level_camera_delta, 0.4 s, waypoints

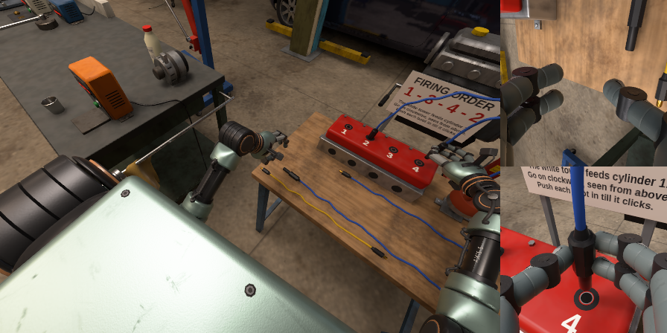R 586 485 391, 19 30 94, 98 1 -20, 13, tips 0 -16 144, 12 15 146, -12 14 146. L 97 544 440, 55 72 42, -48 69 -54, 32, tips 0 25 146, 12 -24 147, -12 -24 146. Base. Camera 695, 0 83 56, 100 0 0

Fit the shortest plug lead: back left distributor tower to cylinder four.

R501505507499500500487t500524488i500478490m500482492 L500500500500500500501t500500500i500500500m500500500 B500499500
